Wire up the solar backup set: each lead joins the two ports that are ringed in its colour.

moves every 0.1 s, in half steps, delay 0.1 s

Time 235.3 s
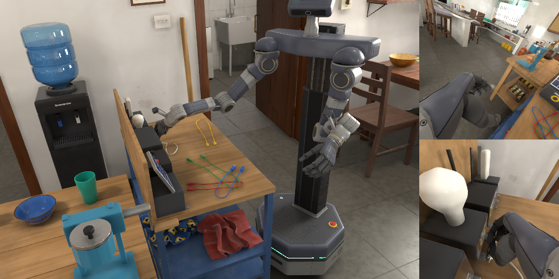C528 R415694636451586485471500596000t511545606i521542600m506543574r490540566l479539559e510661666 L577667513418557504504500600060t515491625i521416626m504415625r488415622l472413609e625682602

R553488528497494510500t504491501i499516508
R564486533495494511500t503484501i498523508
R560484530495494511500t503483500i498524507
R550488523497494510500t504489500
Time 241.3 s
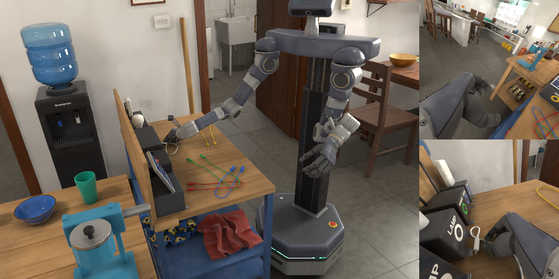C528 R427701637426567505507500600000t516538625i516554626m506543574r490540566l479539560e518668660 L577667513418557504504500600060t515491625i521416626m504415625r488415622l472413609e625682602

R507488504499500502500t499506500
R511472507499496502500t499507499
R518450511501492504500e511508528
R523432514500488506500t500507499
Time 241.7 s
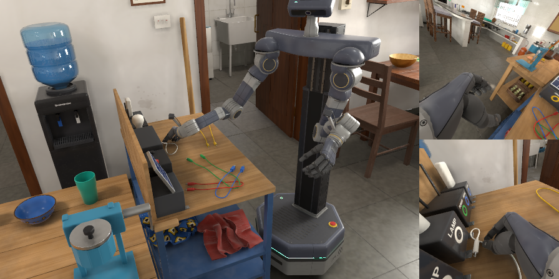C528 R427699638425567504505500600000t515540626i517552625m506543574r490540566l479539560e519669662 L577667513418557504504500600060t515491625i521416626m504415625r488415622l472413609e625682602

R528424518500484506500
R532426519500482506500t500506498i501496499r500500499l500500499
R534430519500478508500t500502499i501498500m500500499
R536436520500476508500
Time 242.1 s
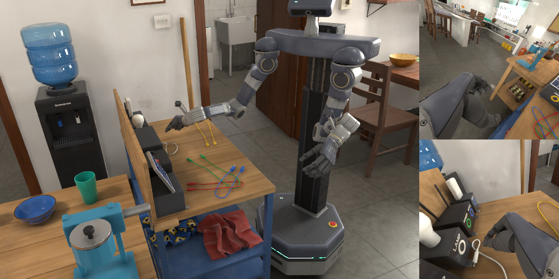C528 R432685641423564497496500600000t515542626i516553626m506543574r490540566l479539560e526673670 L577667513418557504504500600060t515491625i521416626m504415625r488415622l472413609e625682602

R532444519500480508500t500504498i501493498e539516527
R526456513498486506500i500494498m500500499r500500499
R515476506499492504500l500500499
Rm500500499
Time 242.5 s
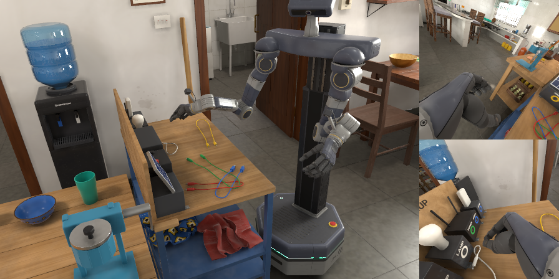C528 R440671645421559483479500598000t515541625i517552626m506544573r490540565l479539559e534677676 L577667513418557504504500600060t515491625i521416626m504415625r488415622l472413609e625682602

Rt500506498i501494498m500500498r500500498l500500498
Rm500500497l500501498
R501498502r500501498
Ri501495498m500500498r500501498l500501498
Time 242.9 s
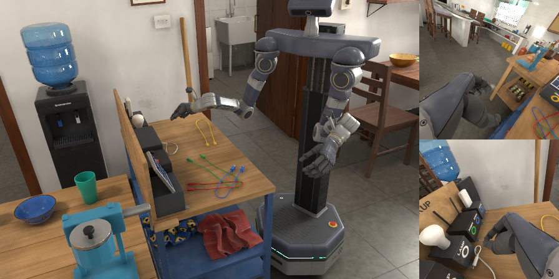C528 R440670644421559482478500597000t515541625i516552626m506544570r490540563l479540557e535677676 L577667513418557504504500600060t515491625i521416626m504415625r488415622l472413609e625682602

Rt500505498
R501500502m500500499
hold
Ri501495499
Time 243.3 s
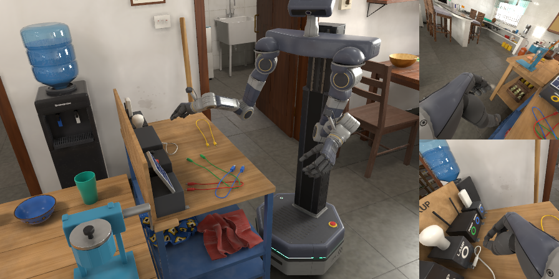C528 R440670645421558482478500597000t515541625i517552626m507544569r490541561l478540555e535677676 L577667513418557504504500600060t515491625i521416626m504415625r488415622l472413609e625682602

Rr500500499
Rt500504498
R500504500501494498500t500502499i500497499
R494512500502482499500t500496499i499505500m500500502r500500502l500500502
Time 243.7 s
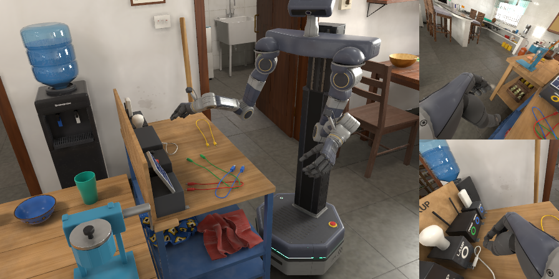C528 R440670645421559482477500597000t515541624i517552626m507544569r490541561l478540555e536677676 L577667513418557504504500600060t515491625i521416626m504415625r488415622l472413609e625682602

R489518501502470499500t500488500i498514501m500500505l500499504
R485526502502462499500t500487499i498516500m500500505
R481530501503454497500t500490500i499512499r500500502l501499503
R479534501503450497500e534504519
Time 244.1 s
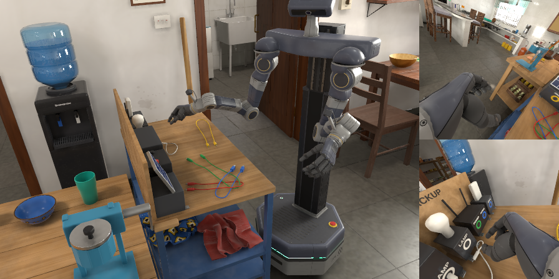C528 R437676644429561464454499589009t515529624i515563626m507544573r490541563l478539558e543680678 L577667513418557504504500600060t515491625i521416626m504415625r488415622l472413609e625682602

R477534500503448497500r499500502
R474536497503446497500r499500502
R468534496502446499500t500501500
R464532495502448499500r500499501e459464570
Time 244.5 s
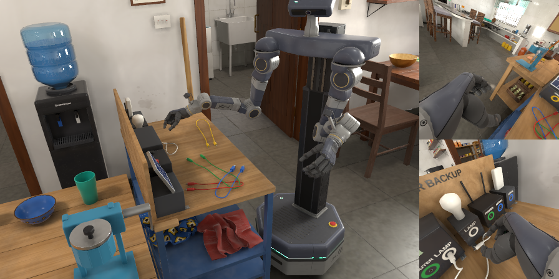C528 R432684643450563441423499564013t515527624i515567626m507544574r490541565l479539560e547680683 L577667513418557504504500600060t515491625i521416626m504415625r488415622l472413609e625682602

R466530495503452497500
R468528498505458497500
R470524496503462497500
R472520495503468497500
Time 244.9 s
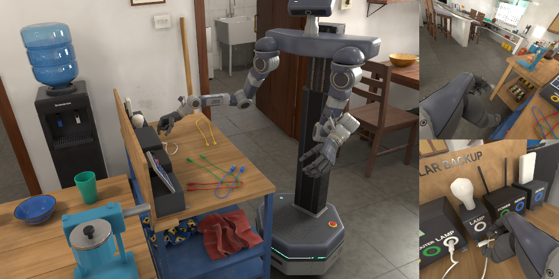C528 R425691641474566429406499534012t515528624i515567626m507544574r490540566l479539560e537670698 L577667513418557504504500600060t515491625i521416626m504415625r488415622l472413609e625682602

R478516496502476499500
R485510496502480501500
R491504496500488500500e474480504
R496500499500496500500
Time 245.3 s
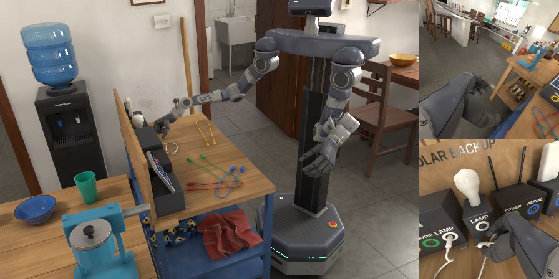C528 R421694640487567427401500517012t515528624i515567626m507544574r490540566l479539560e527661703 L577667513418557504504500600060t515491625i521416626m504415625r488415622l472413609e625682602

hold
hold
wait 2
R505498497
hold
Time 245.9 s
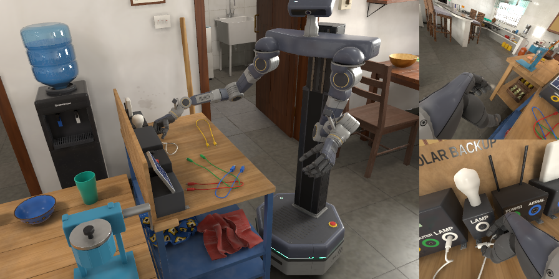C528 R420694640488567427401500516012t515528624i515567626m507544574r490540566l479539560e525660703 L577667513418557504504500600060t515491625i521416626m504415625r488415622l472413609e625682602

hold
R502496499
hold
hold
R503510490500504500500
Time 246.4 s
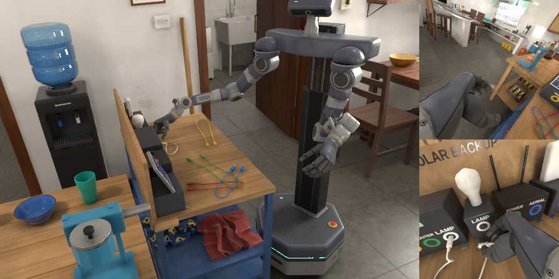C528 R420694639488567427401500516012t515528624i515567626m507544574r490540566l479539560e525660703 L577667513418557504504500600060t515491625i521416626m504415625r488415622l472413609e625682602

R501524480500510500500t501506499i501494499m500500499r500500499l500500499
R502528478t500501500i500499500m499500500r500500501l500500499
R502524486t501507498i501493498m500500499r500500499l500500499
R502516494t500500501i500502501m500500501r500500501l500500501
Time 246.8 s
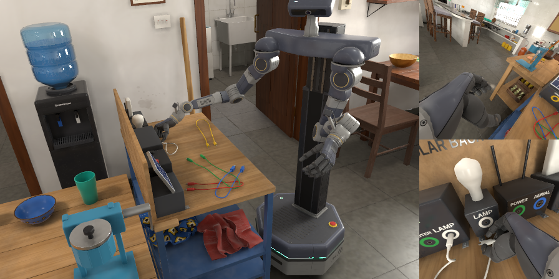C528 R420699635485567427402500521008t515531624i516564625m506544573r490540566l479539559e526662701 L577667513418557504504500600060t515491625i521416626m504415625r488415622l472413609e625682602

R502510499t500503499i500497499m501500500r500500499l501500500
Rt501508498i501492497m500500497r500501498l500501498
Rt499498501i499501501m500500501r500500501l501500500
Rt499496501i499504501r500500501l500500501
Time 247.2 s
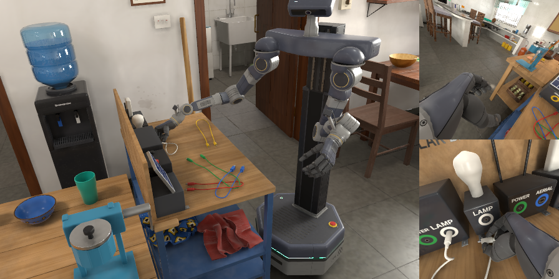C528 R420701635485567427402500521002t516534623i516560624m507544572r490540564l479540558e525663699 L577667513418557504504500600060t515491625i521416626m504415625r488415622l472413609e625682602

Rt500503499i500497499m500500501r500500501l500500501
Rt501512497i502487496m500500497r500500497l500500497
Rt501514496i502486496l501500497
Rt501510497i502490497m500500497r500500497
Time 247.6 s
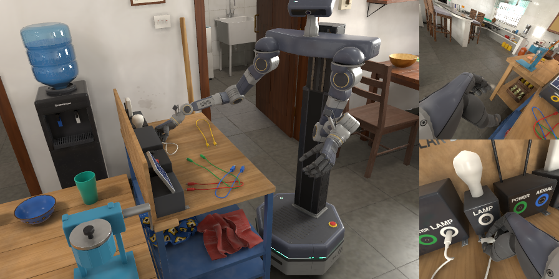C528 R420701635485567427402500521001t516535623i516560624m507543572r490540564l479539558e525663699 L577667513418557504504500600060t515491625i521416626m504415625r488415622l472413609e625682602

Ri501491497m500500497r500500497l501501498
Rm500500497l500500498
Rm500500497r500500497l500500498
Rm500500497r500500497l500500498
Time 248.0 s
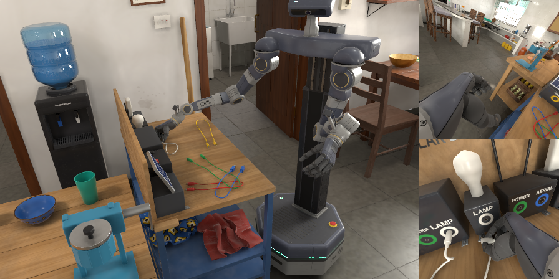C528 R420701635485567427402500521001t516535623i516559624m507544568r490540561l479540555e525663699 L577667513418557504504500600060t515491625i521416626m504415625r488415622l472413609e625682602

hold
Rt500505499i501495499m500500497r500501497l500501498
R502496501m500500497l500501498
R509486504500498500500
R518476509500494500500i501494498m500501498r500501499l500501499
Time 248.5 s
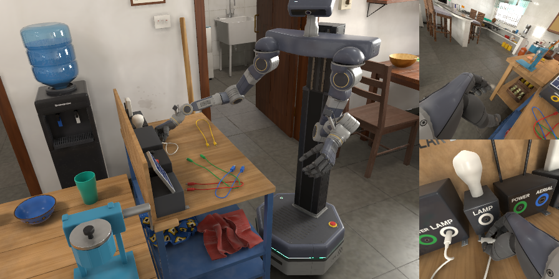C528 R420701635485567427402500521002t516535624i516560625m507544565r490541557l479541552e525663699 L577667513418557504504500600060t515491625i521416626m504415625r488415622l472413609e625682602

R534468519500488500500e522494528
R548466529500484500500e532496535
R557474536500484500500t500508498i501493498r499502499e543504532
R563488537500482500500t500510497i501492497e549508525
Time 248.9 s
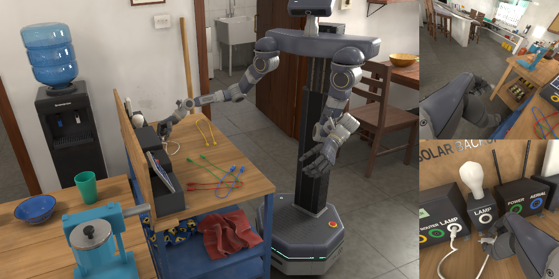C528 R427696639490567426401500513002t516534624i516559624m507545563r490541556l478542551e530662705 L577667513418557504504500600060t515491625i521416626m504415625r488415622l472413609e625682602

R563498537500482500500t500511497i501490497e551510518
R563504537500480500500t501513496i502488496e548512513
R557514534500482500500t501515495i503486495e542512507
R548522529500484500500t501516494i503484494
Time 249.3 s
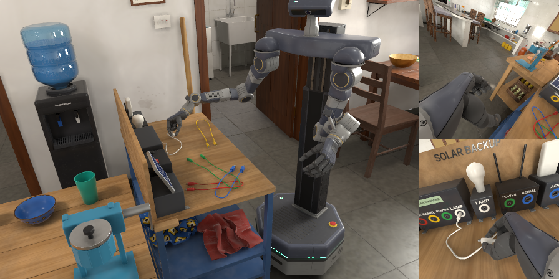C528 R441695648500567426400500500001t516535624i516559625m507545563r490543556l478542551e542665709 L577667513418557504504500600060t515491625i521416626m504415625r488415622l472413609e625682602

R538522522500488500500t501513495i502487495
R527520513498490499500t500507498i500493498e519516484
R515514506t500505498i500495498e508516479
R504508501e502512484
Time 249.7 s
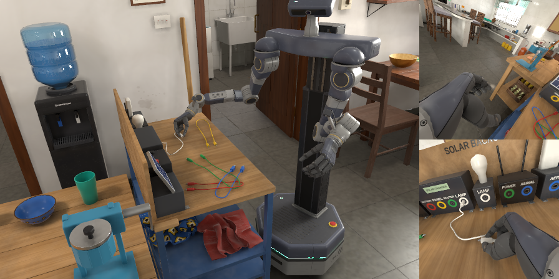C528 R449700653507567426400500490001t516535624i516559625m507545563r490543556l478542551e548668708 L577667513418557504504500600060t515491625i521416626m504415625r488415622l472413609e625682602

R502504501e500506492
Re501502498
hold
R502498501502500501500
